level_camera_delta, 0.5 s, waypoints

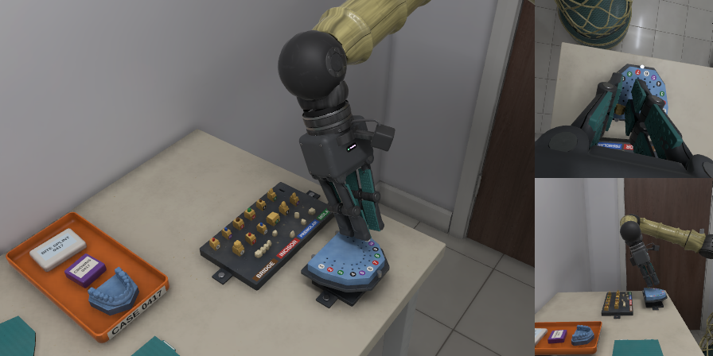R 97 543 560, 26 92 -29, -74 0 -67, 16. Base. Camera 635, -4 63 77, 100 6 0

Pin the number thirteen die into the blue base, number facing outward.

R500511500500499500494 B500500500
